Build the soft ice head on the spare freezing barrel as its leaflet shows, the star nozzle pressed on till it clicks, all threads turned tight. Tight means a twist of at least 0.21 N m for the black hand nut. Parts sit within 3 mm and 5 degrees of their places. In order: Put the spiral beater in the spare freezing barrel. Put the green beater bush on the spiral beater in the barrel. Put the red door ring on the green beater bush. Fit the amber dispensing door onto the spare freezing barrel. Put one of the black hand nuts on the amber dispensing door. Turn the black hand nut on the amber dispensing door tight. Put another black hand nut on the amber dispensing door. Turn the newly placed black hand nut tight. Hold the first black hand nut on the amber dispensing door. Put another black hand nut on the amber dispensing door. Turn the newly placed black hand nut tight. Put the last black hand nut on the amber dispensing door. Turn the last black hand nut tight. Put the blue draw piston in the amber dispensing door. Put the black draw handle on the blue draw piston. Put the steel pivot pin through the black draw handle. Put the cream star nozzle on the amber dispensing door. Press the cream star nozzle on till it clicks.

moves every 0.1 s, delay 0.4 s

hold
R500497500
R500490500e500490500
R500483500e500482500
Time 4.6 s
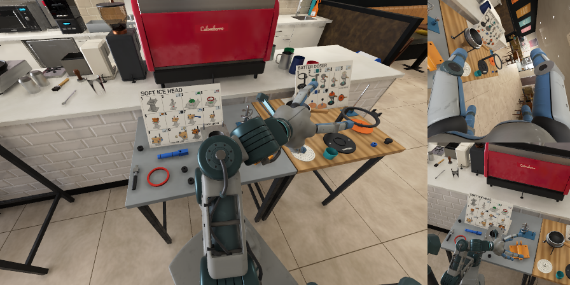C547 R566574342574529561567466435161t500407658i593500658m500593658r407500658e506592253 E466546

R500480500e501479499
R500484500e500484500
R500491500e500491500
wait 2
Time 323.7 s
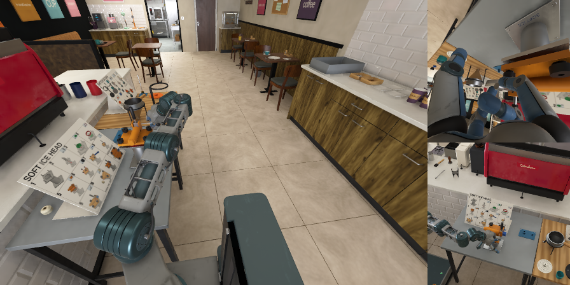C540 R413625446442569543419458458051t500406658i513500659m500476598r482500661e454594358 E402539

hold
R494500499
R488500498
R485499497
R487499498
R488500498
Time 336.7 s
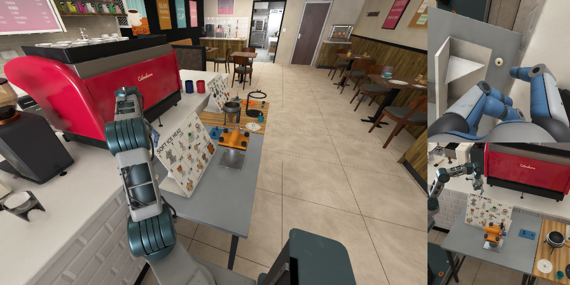C537 R417629406501600499434501575000t500522628i543500658m500482595r457500658e444563340 E429537

R499536499
R499522500
hold
R500500499m500496499
hold
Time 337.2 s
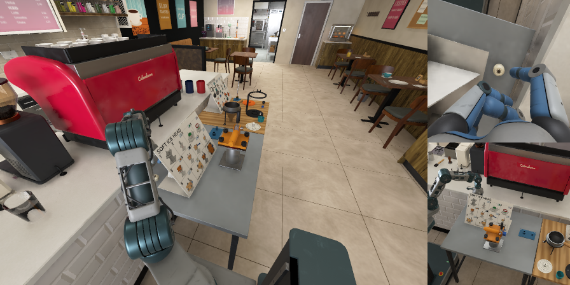C537 R418656406500600499434501575000t500522627i543500658m500482595r457500658e441566343 E429537

R500502500m500495500
R500513500
R501525499
R500531500501500500500
R500531500
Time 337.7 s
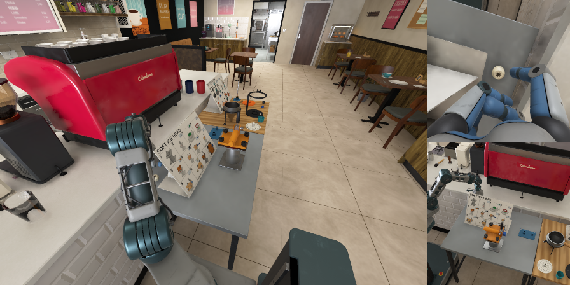C537 R417659406500600500434500575000t500522627i543500658m500482595r457500658e440567344 E429537

R500526499
R501519500
R501510500
hold
R500500500
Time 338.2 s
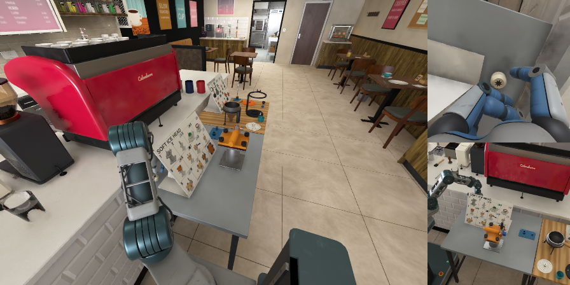C537 R417673406500600500434500575000t500522627i543500658m500482595r457500658e439570347 E429537

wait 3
Ri493500502r507500502
hold
Ri493500502r507500502
Ri493500502r507500502
Ri493500501r507500501
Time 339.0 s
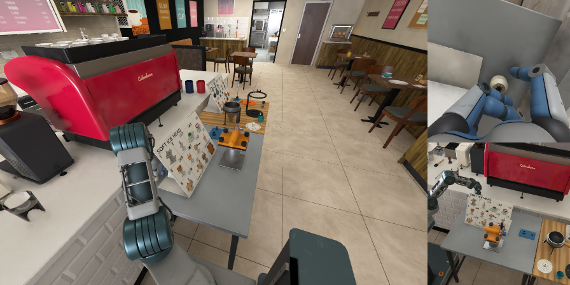C537 R418677406500600500434500575000t500522627i543500658m500482595r457500658e438572349 E429537

Ri493500501r507500501
Ri493500501r507500501
Ri493500501r507500501
Ri493500501r508500500
R500501500500500500500i493500500r508500500
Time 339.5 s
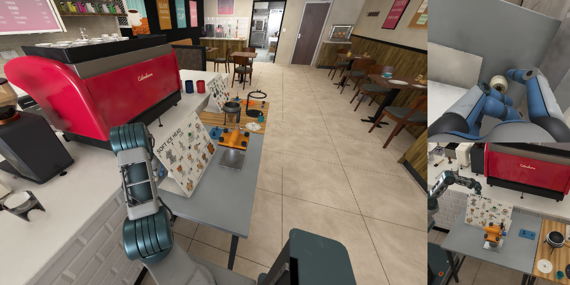C537 R418677406500600500434500575000t500522627i534500661m500482595r466500661e438572349 E429537

Ri493500500r508500499
Ri491500499r510500498
R500499500i490500499r510500498
R500485500
R500467500
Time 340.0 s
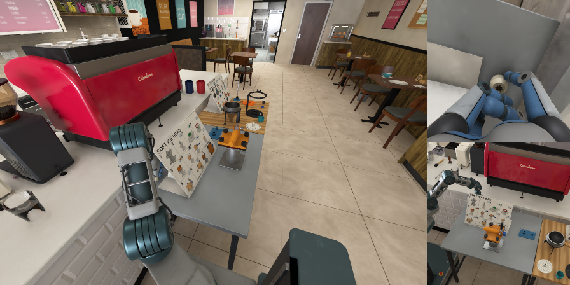C537 R417676406500600500434500575000t500522627i527500662m500482595r474500662e438572349 E429537

R500456500
R500454500
R500450500i490500498
R500444500
R500439500
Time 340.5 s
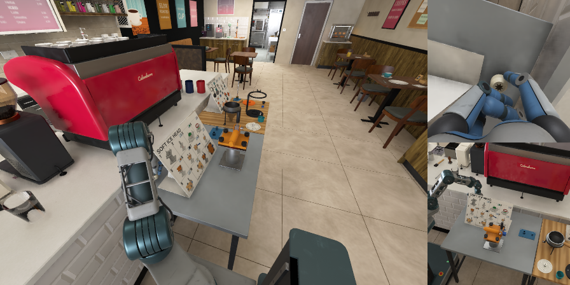C537 R417670406500600500434500575000t500522627i527500665m500482595r475500664e439569346 E429537

R500437500
R500436500
R500438501500500500500
R501453505503499503500e525497510
R503469507507498505500e536492508
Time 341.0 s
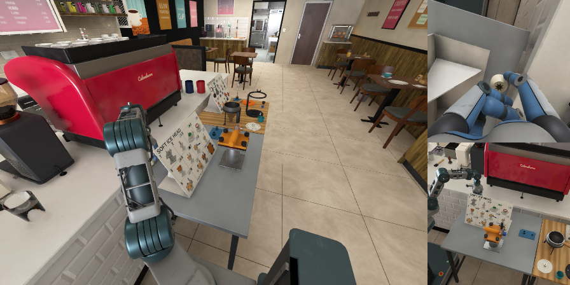C537 R418641406500600501434499575000t500522627i527500665m500482595r475500664e443563339 E429537

R507478508509498507500e531491499
R503482506510497508500e523490491
R511477514514501512500e527488483
R528471527519507517500e536486475
R544472530519512519500
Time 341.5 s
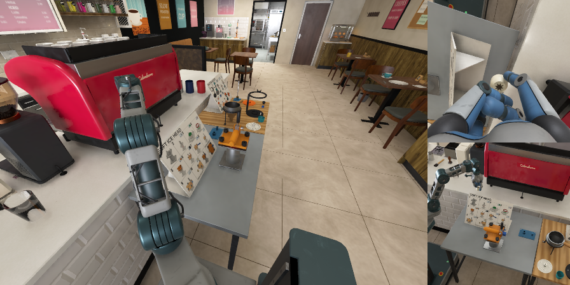C538 R418613408497600506433493574000t500522627i527500665m500482595r475500664e451560340 E429537

R553477527514515518500
R558486522508516516500
R562493517504517515500
R564499510506518514500
R564505504511518513500
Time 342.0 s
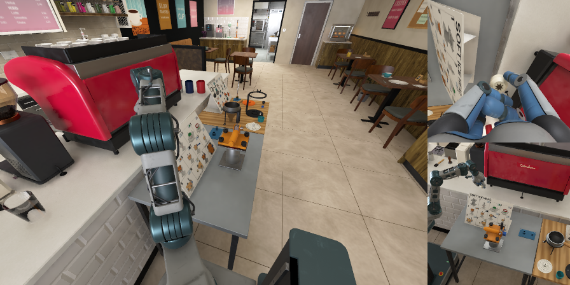C537 R431599420475589538448455572000t500522627i527500665m500482595r475500664e470554329 E429537

R563510497517517512500
R563514493521517510500
R561519489523516507500
R557524486523516505500
R543520487518515503500
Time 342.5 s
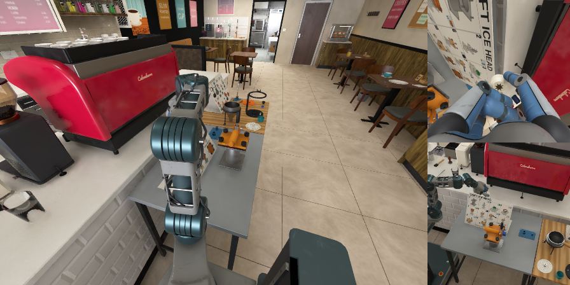C537 R460597427468576557482437575000t500522627i527500665m500482595r475500664e481552321 E429537

R525513492510515501500
R512509496506515500500
R508508497505515500500e474502494
R509507496504515500500e464499504
R509508495504515499500e460495513
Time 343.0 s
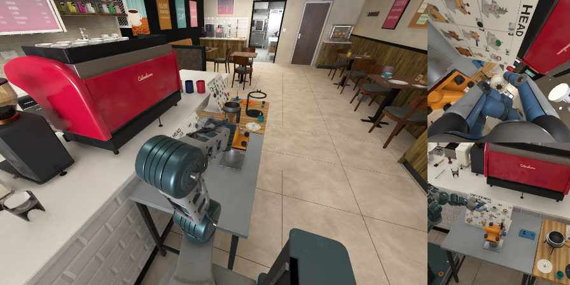C537 R492606422484542589512411544000t500522627i527500665m500482595r475500664e478555302 E429537

R510510494506515498500e468494513
R513511493506515498500e480495510
R514512494506516499500e489496508
R513514494507513498500e497497514
R514519492508506497500e513500526
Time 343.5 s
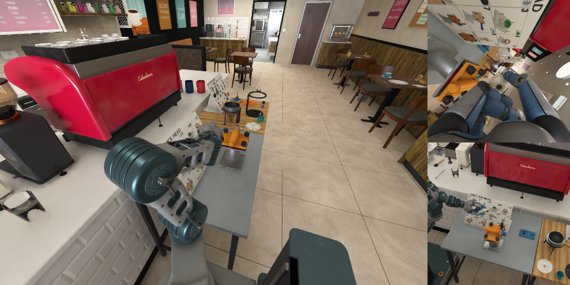C537 R498609420508534594521407531000t500522627i527500665m500482595r475500664e463554305 E429537

R519523490508501496500e536506535
R522523489509500496500e557518536
R522523489511501496500e562533527
R520525489511503496500e552549513
R517529490510503496500e535555502
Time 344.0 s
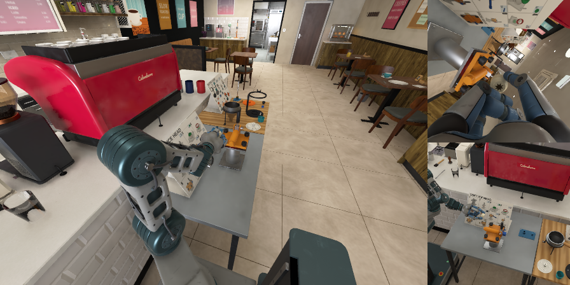C537 R505616416527522594523404516000t500522627i527500665m500482595r475500664e462552312 E429537

R513526496508502497500e521549499
R508519501505501498500e512534501
R504510502e505516501
Re501506500
hold
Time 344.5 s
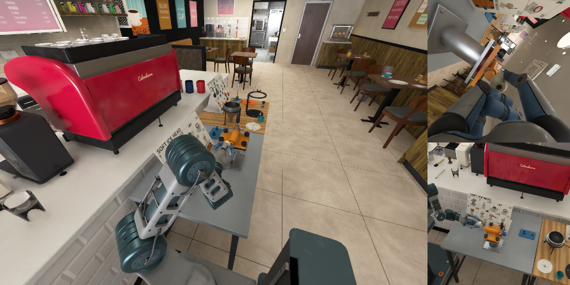C537 R516629411532505595516401500000t500522627i527500665m500482595r475500664e487570322 E429537

hold
R500500501
hold
R502500502500498500500
R504500505500495500500
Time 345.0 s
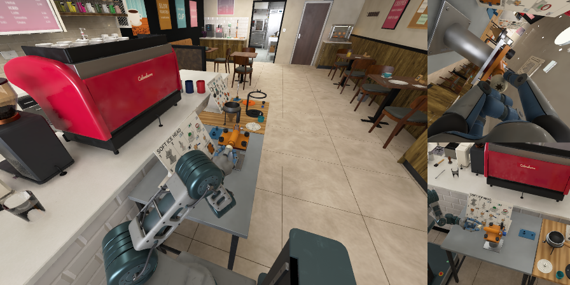C537 R518634411532500595514401495000t500522627i527500665m500482595r475500664e490579322 E429537

R506499507499494500500
R505499510
R504500512
R504500513
R504500512
R504500510
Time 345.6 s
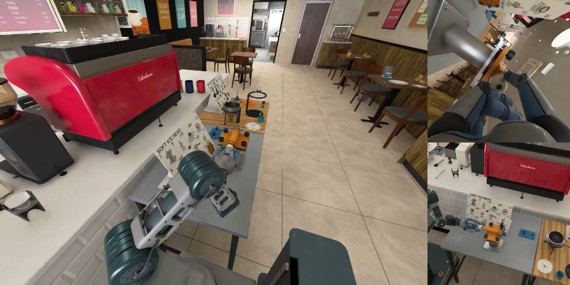C537 R520634413527500596515401496000t500522627i527500665m500482595r475500664e492580322 E429537

R502500507
R502500505
hold
hold
Ri495500499r504500499
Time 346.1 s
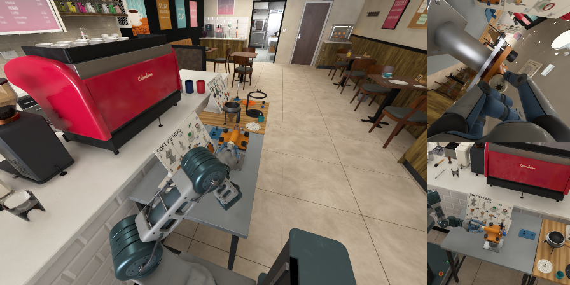C537 R522634419526501596515401497000t500522627i527500665m500482595r475500664e493580327 E429537

Ri507500500r493500500
hold
Ri507500500r493500500
Ri507500499r493500499
Ri507500499r493500499
Ri507500499r493500499
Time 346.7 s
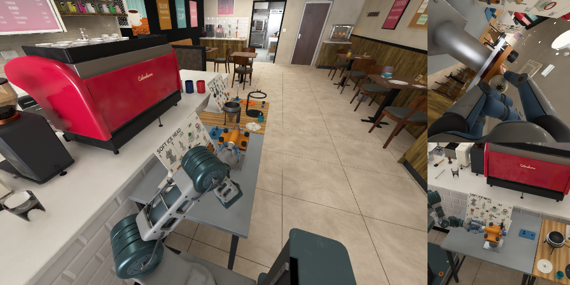C537 R522634420526501596515401497000t500522627i530500665m500482595r473500663e493580327 E429537

Ri507500499r493500499
Ri507500498r493500498
Ri507500498r493500498
Ri507500498r493500498
Ri507500498r496500498
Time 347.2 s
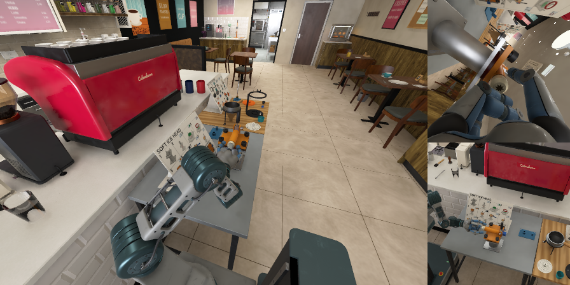C537 R522634420526501596515401497000t500522627i540500664m500482595r463500662e493580327 E429537

Ri503500498r499500498
R499500498i500500498r502500498
R497499490i497500498r502500498
R495499481i496500498
R494499477i495500498
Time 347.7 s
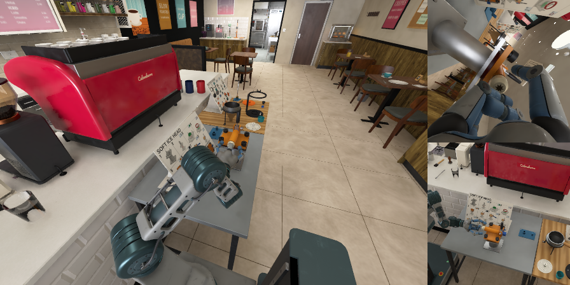C537 R522634420526501596515401497000t500522627i550500661m500482595r455500659e493580327 E429537

R494500480i496500498
R497500488
hold
hold
hold
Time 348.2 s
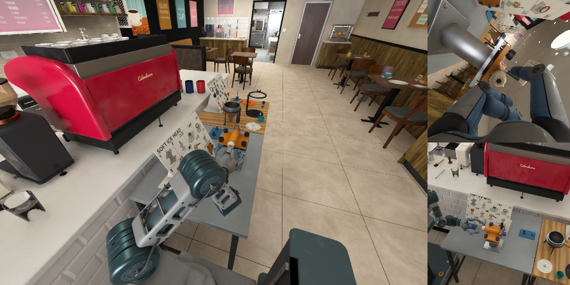C537 R520634412527501596515401497000t500522627i545500659m500482595r457500658e492579322 E429537

hold
R500500500
R499500500502500504500t500477519i494500500m500530552r506500500
R498500498504501512500t500442530m500554562
R498501497506502520500t500444526e498500500
R497501497508503526500
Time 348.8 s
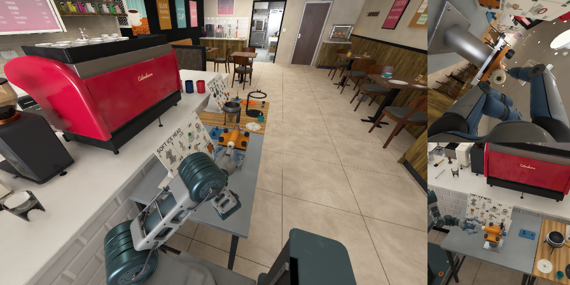C537 R520634410526501596515401497000t500522627i543500658m500482595r457500657e492579320 E429537

R497500497509504527500t500487502m500526512e494500500
R498500498508503526500m500510503e493498498
R498500500507502521500e494500499
R501500505505502514500
R501500507503501508500
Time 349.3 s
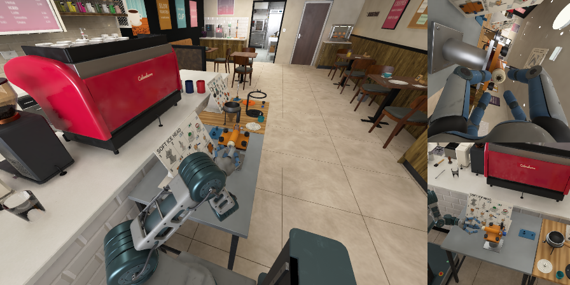C537 R519634409530500595545412486048t500465657i537500658m500531656r462500657e492580321 E429537

hold
R500500500
hold
hold
R504500511
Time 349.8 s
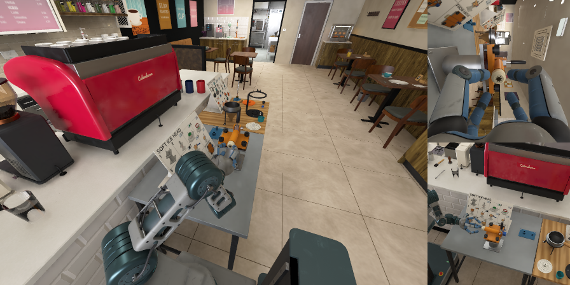C537 R518634410533500594567430477056t500463657i537500658m500537657r463500657e490579322 E429537

R507500521
R508501525499499500500
R506500519
R504500510
R501500503
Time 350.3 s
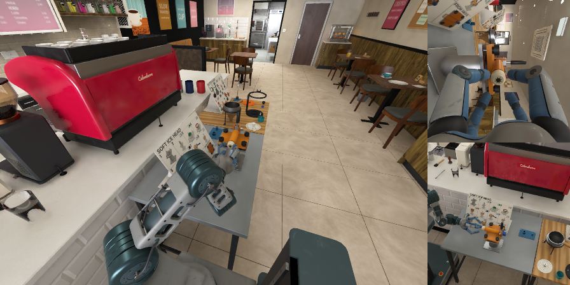C537 R520634414533499594567429476056t500463657i537500658m500537657r463500657e490579323 E429537

hold
hold
hold
hold
R500500500t500512500i487500500m500488500r512500500
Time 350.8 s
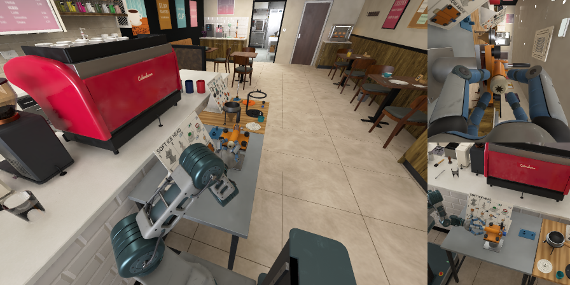C537 R522634420532500595567429478056t500463657i537500658m500537657r463500657e491579329 E429537

hold
Rt500512500i487500500m500488500r512500500
Rt500503499i494500498m500495498r505500498
Rt500510495i482500492m500484493r515500493
Rt500518490i472500483m500474485r526500485
Rt500521488i467500480m500469482r531500482
Rt500520490m500470483
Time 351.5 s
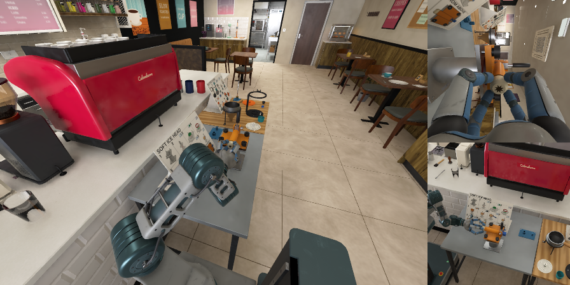C537 R522634420532500595567429478036t500473658i527500658m500528658r473500658e491579329 E429537

Rt500522489i465500478m500467480r533500481
Rt500524487i461500474m500463476r536500477
Rt500525486i460500472m500462474r538500475
R501500501
R502500505
R503500508
R504500510
R503500510
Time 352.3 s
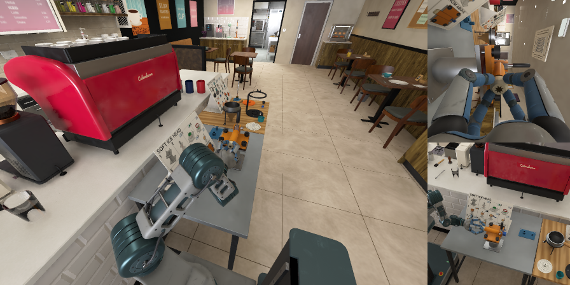C537 R522634420532500595567429478031t500476656i525500657m500525656r475500656e491579329 E429537

hold
hold
R502500505
R501500503
R500500501
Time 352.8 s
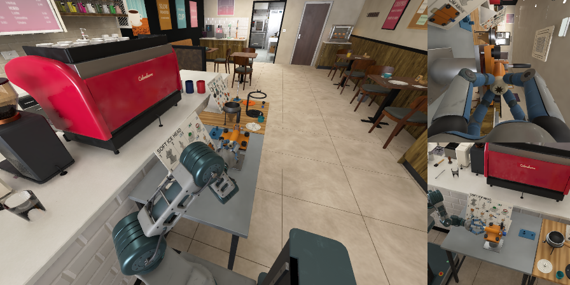C537 R523634422532500595567429477031t500476656i525500657m500525656r475500656e492579332 E429537

R500500499
R500500499
Rt500523488i463500476m500465478r535500478
Rt500524487i462500475m500463477r536500477
Rt500525486i460500473m500462475r538500475
R499500499t500519490i468500481m500470482r530500482
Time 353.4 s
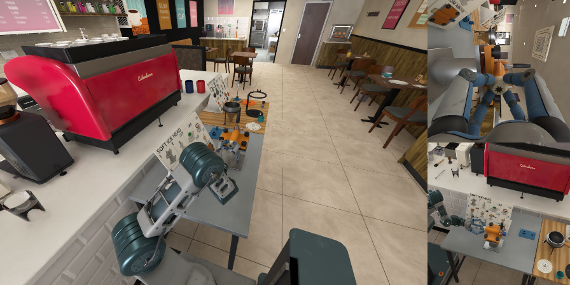C537 R522634421532500595567429477031t500476656i525500657m500525656r475500656e491579330 E429537

Rt500507497i489500495m500489495r511500495
Rt500499500i501500500m500501500r499500500
Rt500497500i503500500m500503500r497500500
Rt500495500i505500500m500505500r495500500
Rt500492500i508500499m500508500r492500500
Rt500492501i508500500m500507501r493500501
Rt500495501i505500500m500504501
Rt500498501
hold
R501500500r499500500
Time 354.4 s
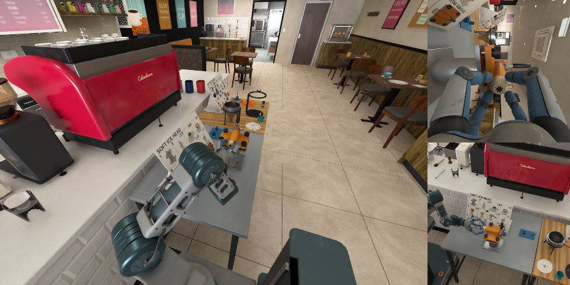C537 R522634421532500595567429478046t500468656i532500657m500533656r468500656e491579330 E429537

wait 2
R496498487499500500500
R492495474497500501500
R489486464493500502500
R489479462489500504500
R491474468486499505500e449445462
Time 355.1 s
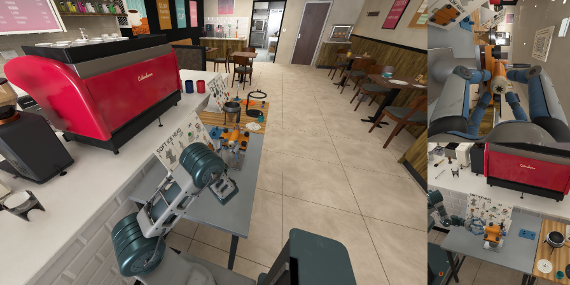C537 R522634421532500595567429478052t500465657i535500657m500535657r465500657e491579330 E429537

R495473475484499505500e436455462
R498474481483500506500e435470465
R501475485484501506500e445483471
R502481490489502504500
R502491496
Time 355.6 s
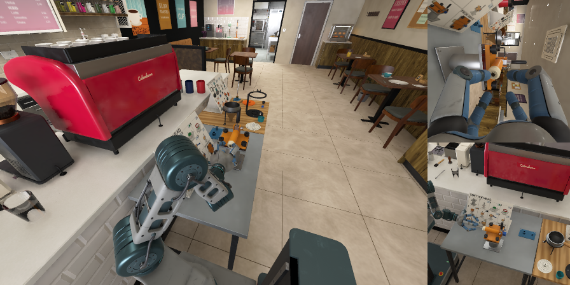C537 R517627405531515594570430488052t500465657i535500657m500535657r465500657e478561314 E429537

R501498500498501500500
hold
hold
hold
hold
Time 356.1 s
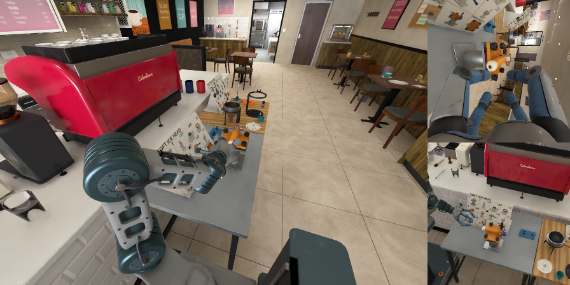C537 R517617398530537588575434502051t500465657i535500657m500535657r465500657e456553303 E429537

hold
hold
hold
hold
hold
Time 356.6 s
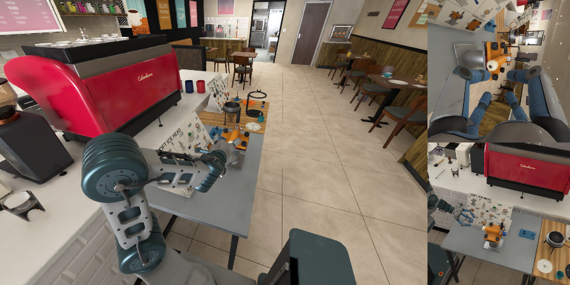C537 R517617398530538588575434503051t500465657i535500657m500535657r465500657e455553302 E429537

hold
hold
hold
hold
hold
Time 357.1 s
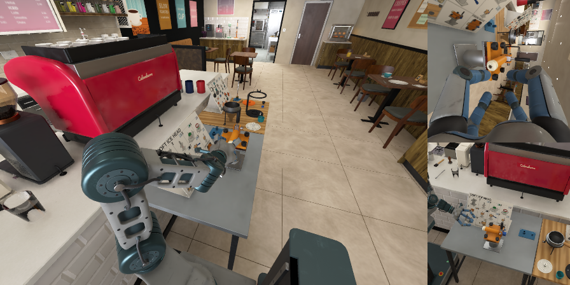C537 R517617398530538588575434503051t500465657i535500657m500535657r465500657e455553302 E429537

done
